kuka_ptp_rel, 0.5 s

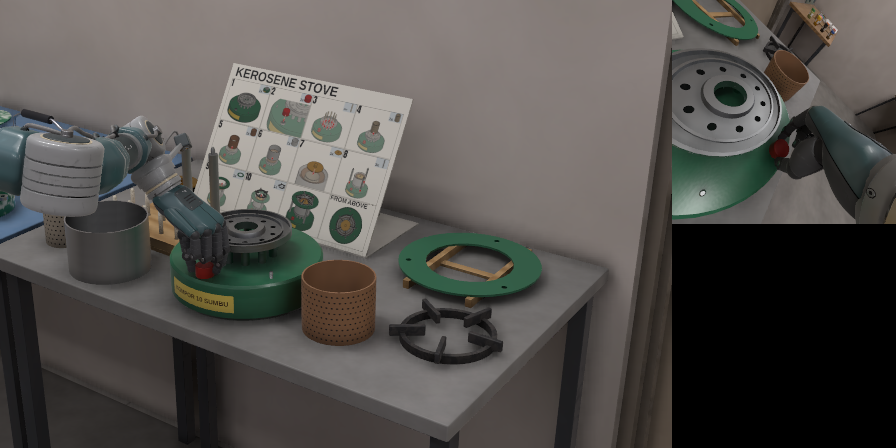R joints 47 89 -62 121 47 -93 117, 392 -454 84, 3 0 -100, 16 -99 0, 12, tips 10 28 125, 20 65 126, 7 44 73, -10 41 65, -22 40 59. Torso joints 617. Base. Camera -741 -1520 840, 75 53 -40, 58 -81 1

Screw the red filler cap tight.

GRIP(20.6)
SET_thumb({thumb_x -0.8, thumb_y -18.6, thumb_z 3.0})
SET_index({index_x -4.4, index_y 18.3, index_z 3.1})
